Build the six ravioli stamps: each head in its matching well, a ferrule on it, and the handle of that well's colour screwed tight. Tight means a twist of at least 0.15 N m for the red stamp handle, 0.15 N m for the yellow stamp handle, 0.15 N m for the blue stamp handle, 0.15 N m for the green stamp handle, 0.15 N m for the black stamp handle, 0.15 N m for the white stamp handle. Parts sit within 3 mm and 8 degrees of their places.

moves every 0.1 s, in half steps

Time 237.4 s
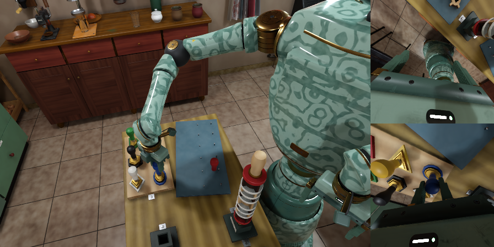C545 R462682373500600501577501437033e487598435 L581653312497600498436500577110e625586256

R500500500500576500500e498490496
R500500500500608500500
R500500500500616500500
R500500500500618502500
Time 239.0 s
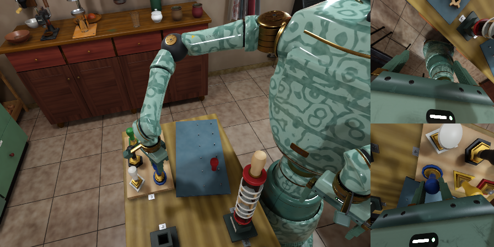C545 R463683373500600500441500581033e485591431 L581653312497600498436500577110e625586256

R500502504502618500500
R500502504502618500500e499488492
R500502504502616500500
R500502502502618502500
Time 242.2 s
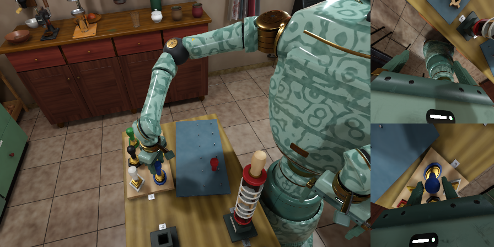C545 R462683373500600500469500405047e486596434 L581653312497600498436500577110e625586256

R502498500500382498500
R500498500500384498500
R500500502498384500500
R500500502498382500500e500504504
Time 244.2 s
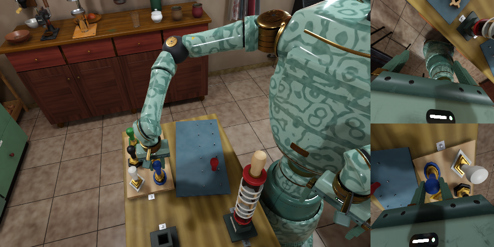C545 R463683373500600500400500493033e485594433 L581653312497600498436500577110e625586256

R500500500500618500500e497490494
R500500500500618500500
R500500500502618502500
R500500502502616502500
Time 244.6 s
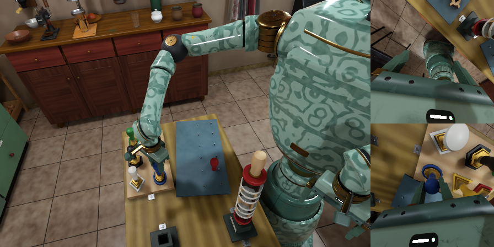C545 R463683373500600500432500574033e485592431 L581653312497600498436500577110e625586256

R500500502500616502500e497486494
R498500502500618502500
R498500502502618500500
R500500502502618500500
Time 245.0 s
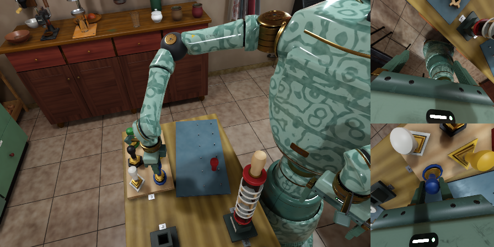C545 R462683373500600500514500599034e485590430 L581653312497600498436500577110e625586256

R500500502502620502500e499484492
R500500502500620502500
R500500500500594500500
R500500500500548500500
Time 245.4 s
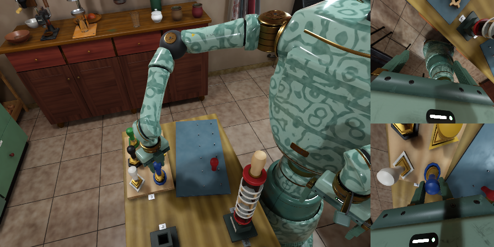C545 R462683373500600500577500564034e484587429 L581653312497600498436500577110e625586256

hold
hold
R500500500500502500517
hold
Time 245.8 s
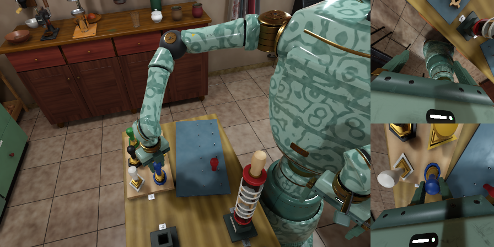C545 R462683373500600501578500563047e484587428 L581653312497600498436500577110e625586256

hold
R502498500
R502496500
R500484500
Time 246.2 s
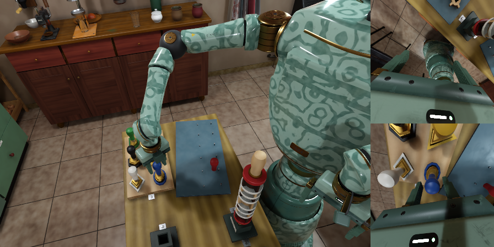C545 R463683373500600501578500562050e484587428 L581653312497600498436500577110e625586256

R500466500
R502444502
R508434501
R525448505500496500500e500464522
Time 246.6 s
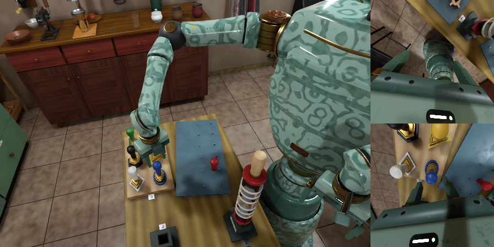C545 R464671373500600500578500562050e484581432 L581653312497600498436500577110e625586256

R543470507500488500500
R551494511500470498500
R553508510500448498500
R554514512500426500500
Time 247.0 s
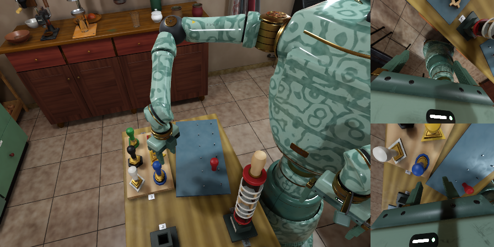C545 R475670376500600500556500583050e485579437 L581653312497600498436500577110e625586256

R553512510500412500500
R553512510500408500500
R556514512502408498500e501506508
R556512512502408498500e501504506
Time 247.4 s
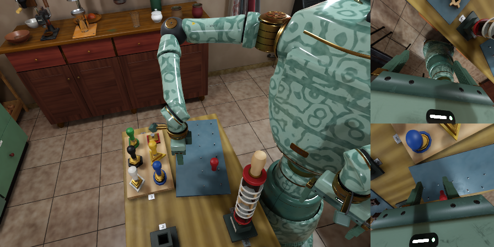C545 R487673378500600500489500599050e485581440 L581653312497600498436500577110e625586256

R553512510500406500500e502512502
R553514510500406500500e502514500
R553512510500406498500e500510500
R555512510500406498500
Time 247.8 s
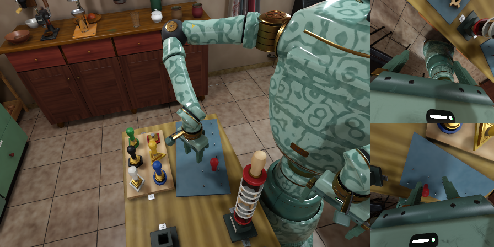C545 R499676380500600500425500566050e485583440 L581653312497600498436500577110e625586256

R553512510500410500500
R553512510500418500500
R556514512500430500500
R553516510500454500500
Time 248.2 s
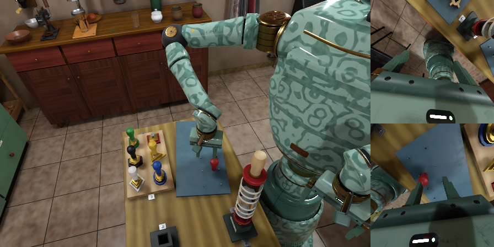C545 R511679382500600500401500515050e485586439 L581653312497600498436500577110e625586256

R551520509500478500500
R537524508500492500500e504532496
R521526506e506534501
R508516503
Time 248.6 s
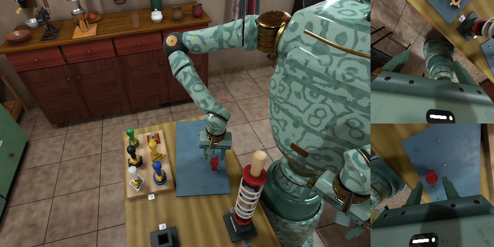C545 R518684384500600500400500508050e486593437 L581653312497600498436500577110e625586256

hold
hold
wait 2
R500510500
R502522500
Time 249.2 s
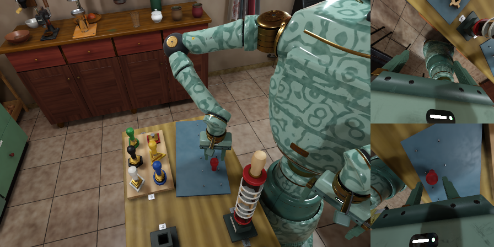C545 R518685384500600500400500508050e486594437 L581653312497600498436500577110e625586256

R502532500
R500536500
R500532500
R500524500
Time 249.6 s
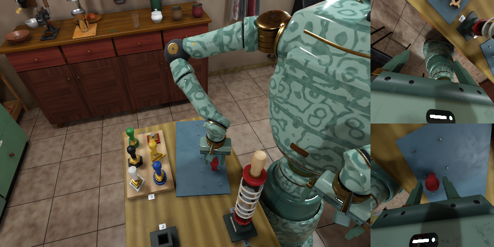C545 R518692383500600500400500509050e487598435 L581653312497600498436500577110e625586256

R500512502
hold
hold
R500500500500500500460
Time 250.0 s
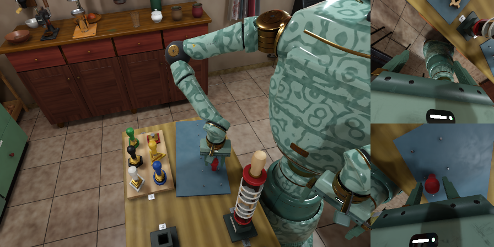C545 R518694384500600500400500508050e487599435 L581653312497600498436500577110e625586256

R500500500500500500460
R502498500500500500466
hold
hold
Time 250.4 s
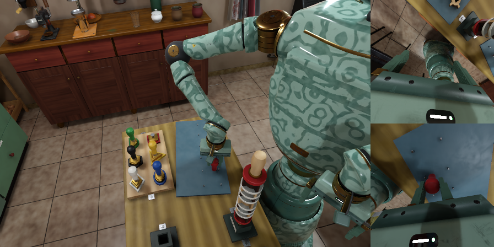C545 R518694383500600500400500508033e487599435 L581653312497600498436500577110e625586256

R500500500
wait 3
R500482502
R496464502
R477454513500498500500
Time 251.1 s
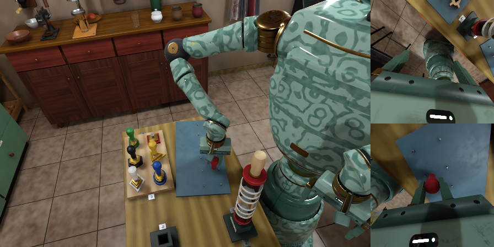C545 R517690384500600500400500509033e487597437 L581653312497600498436500577110e625586256

R457454527502492500500
R442466536502474500500
R434480541500452500500
R432486542500428500500e519486564
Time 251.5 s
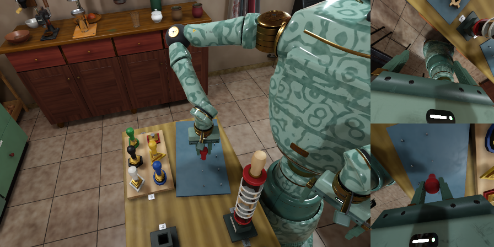C545 R506683391500600500401500488033e488589449 L581653312497600498436500577110e625586256

R430486544502408500500
R430486544500400500500
R430484542500398500500
R432484542500398500500
